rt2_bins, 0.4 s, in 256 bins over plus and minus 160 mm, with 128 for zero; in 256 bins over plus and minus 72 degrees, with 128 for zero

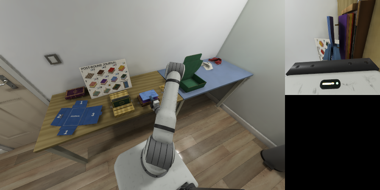R 499 -228 86, 99 -9 -4, -4 0 -100, 5. Base. Camera -5 114 758, 61 -31 -72, -45 -89 0

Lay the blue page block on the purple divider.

0 128 128 126 128 128 128 245 128 128 128
